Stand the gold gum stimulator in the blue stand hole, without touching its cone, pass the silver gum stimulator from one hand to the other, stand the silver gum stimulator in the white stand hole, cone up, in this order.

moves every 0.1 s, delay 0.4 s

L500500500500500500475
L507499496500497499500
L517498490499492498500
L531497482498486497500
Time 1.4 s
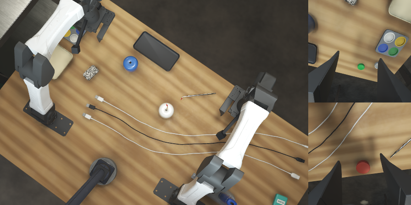C583 R570790275500600501414499551075 L443790352501600500414501552075

L543497476497482495500
L550498470496479495500
L554497467494477495500
L554495464493477495500
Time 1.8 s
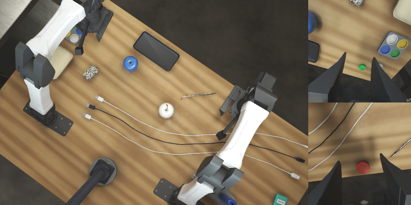C583 R570790275500600501414499551075 L449790349503600499410503544050

L552492462492477496500
L547490461492477497500
L545489459491477498500
L542489457490477499500
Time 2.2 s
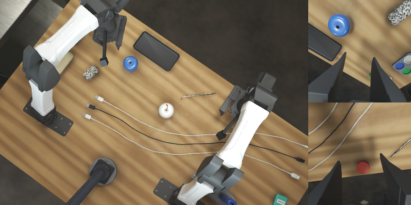C583 R570790275500600501414499551075 L468788337510599495402511517050

L542490456489477499500
L540492455488477500500
L538492454488477502500
L534491455488478503500
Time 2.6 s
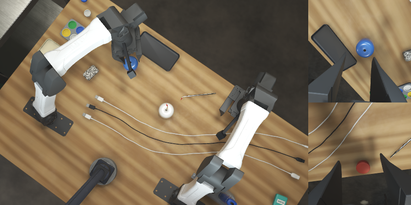C583 R570790275500600501414499551075 L485784323516598488402514487050

L531491457488480503500
L524492464490484503500
L518494472492488503500
L511495482495492502500
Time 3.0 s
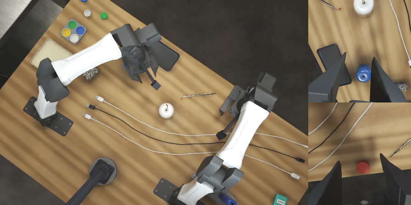C583 R570790275500600501414499551075 L500781306520596479410509457050

hold
hold
L500500498
hold
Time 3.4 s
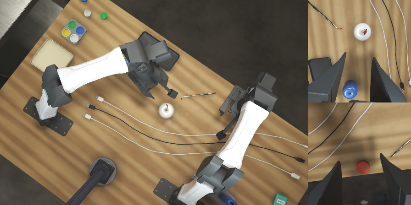C583 R570790275500600501414499551075 L507779296521594473419501442050

hold
L496505498498499500500
L489513495497499499500
L486525491495500497500
L488536489494501496485
L500541488493501496500
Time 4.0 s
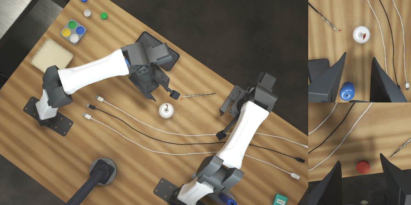C583 R570790275500600501414499551075 L507779295520594472419500441050

L516538489494501496500
L523529490495500497500
L522522487497500498500
L516516486
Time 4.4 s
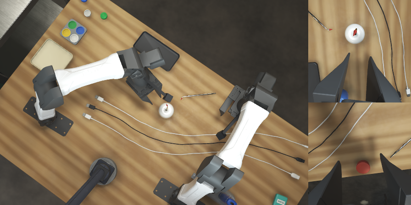C583 R570790275500600501414499551075 L503791291523591466419499442035

L512512486
L508508489499500500500
hold
hold
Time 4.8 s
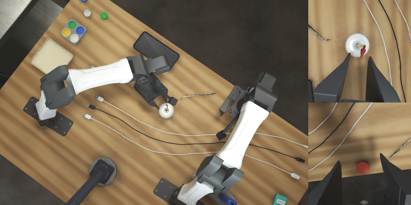C583 R570790275500600501414499551075 L511800287526589463419500442035

hold
L504499501500499499495
L506498502501498498500
L506498502
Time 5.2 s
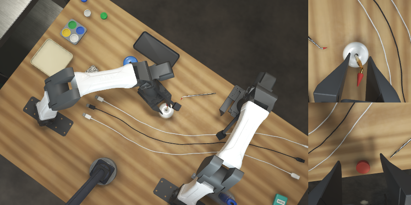C583 R570790275500600501414499551075 L513802284526589462418499442035

hold
L502499501
L501499501500500499470
hold
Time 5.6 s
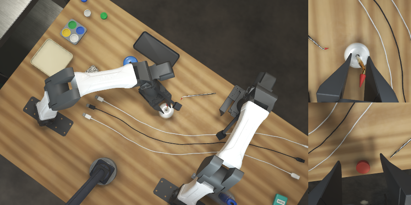C583 R570790275500600501414499551075 L514802285528589463419501441030

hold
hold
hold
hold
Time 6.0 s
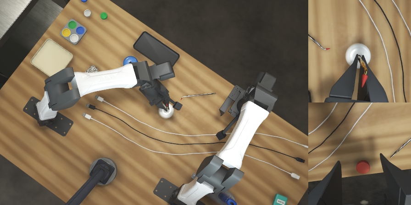C583 R570790275500600501414499551075 L514801285528589463419501441005

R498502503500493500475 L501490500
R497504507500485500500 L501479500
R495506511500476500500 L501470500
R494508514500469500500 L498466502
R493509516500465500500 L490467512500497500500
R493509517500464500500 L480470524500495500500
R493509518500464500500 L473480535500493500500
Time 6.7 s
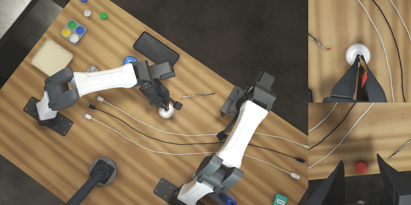C583 R569791276500600501409499541050 L514797285528589463419501441006

R493509518500464499500 L469489540500492499500
R494509517500464500500 L464496541500491500500
R494509517500464500500 L460497543500491500500
R493509517500464500500 L460497545500491500500
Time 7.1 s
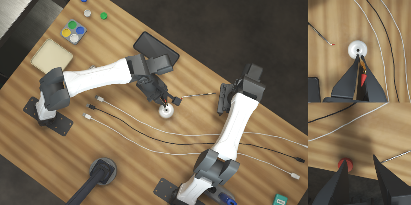C583 R567794282499600500400499498050 L510786291530589465422501437005

R494508517501464500500 L463496545499491499500
R493509517500464500500 L463496544499491499500
R493509517500464500500 L463497542499491499500
R492509517500464500500 L465499540500492500500
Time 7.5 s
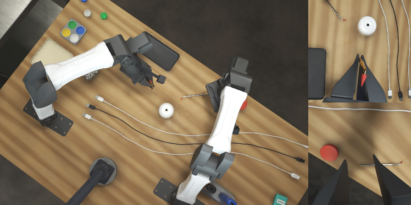C583 R564797288499600500412500453050 L496785307533589470430502428005

R492509517500464500500 L471502535499493500500
R493510517500464499500 L481507524
R493510516500465499500 L491511513499498499500
R494509515500468500500 L498509504
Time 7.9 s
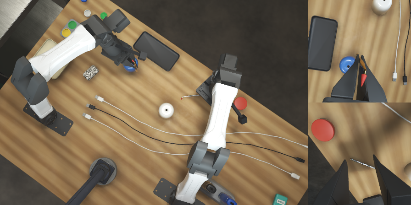C583 R561800294499600500442500419050 L482784324537589474440502420005

R494507514500472500500
R496505511500478500500
R497504507500484500500
R499503504500490500500
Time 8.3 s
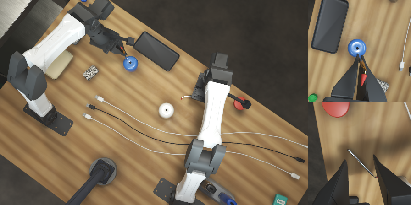C583 R558803300500600500483500401050 L476787332538589476444502417005

hold
hold
hold
L504502497
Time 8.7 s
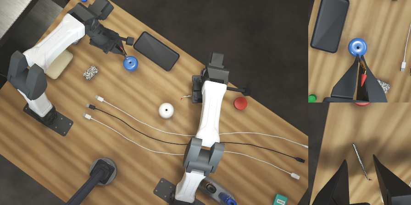C583 R557805304500600500510500400050 L476788332538589476444501417005

L508505495500500500500
L511506494
L511506495
L507505497
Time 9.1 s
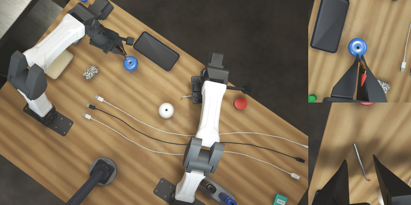C583 R557805304500600500512500401050 L476788332538589476444502417005

hold
hold
hold
L501502501
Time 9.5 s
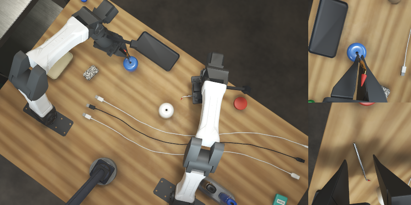C583 R557805304500600500512500401050 L479790330538589476444501417005

L500503501
L500505502500500500500
L501506501
L501507501
L500507501
L501507500
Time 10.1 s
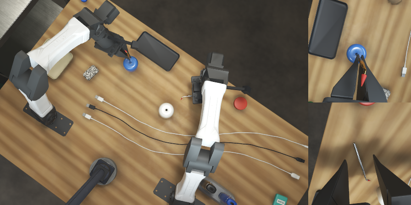C583 R557805304500600500512500401050 L479791330538589476444501417005

L501507500
L500507500
L500508500
L501508500
